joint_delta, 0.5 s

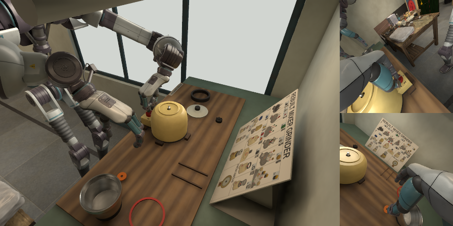R joints 125 58 -119 119 57 -51 64, 675 -214 196, 0 1 -100, 98 19 0, 85, tips 22 5 153, 34 111 155, 9 110 155. L joints 67 39 -55 104 91 -79 -51, 589 53 103, -1 -1 -100, 25 97 -1, 0, tips 21 -45 153, 24 -70 154, 8 -54 93. Torso joints 518. Base. Camera 1026 -508 629, -40 67 -62, 87 50 -2

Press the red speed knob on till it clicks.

R502501501500502499498501t500500500i500500500m500500500 L510503488504494501507502t500500500i498489503m500500500 B500500500
